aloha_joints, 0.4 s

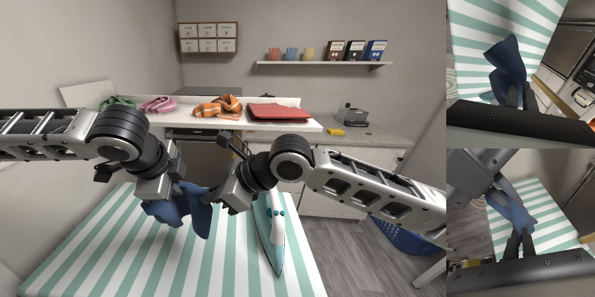R joints 76 19 -74 108 76 -58 -4, 395 126 1103, 12 72 -68, 99 -4 13, 9. L joints 111 63 -98 137 76 -81 -3, 397 201 1111, 48 -2 -87, 86 20 47, 10. Torso joints 483. Base. Head 14 29. Camera 128 22 1383, 85 22 -48, 25 -97 0
[1.933, 1.091, -1.717, 2.388, 1.331, -1.411, -0.047, 0.09, 1.335, 0.332, -1.288, 1.885, 1.335, -1.011, -0.073, 0.08, 0.483, 0.000, 0.000, 0.000, 0.249, 0.498]

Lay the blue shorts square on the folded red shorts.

[1.936, 1.084, -1.715, 2.399, 1.301, -1.416, -0.029, 0.05, 1.370, 0.332, -1.308, 1.895, 1.279, -1.020, -0.145, 0.08, 0.483, 0.000, 0.000, 0.000, 0.249, 0.497]
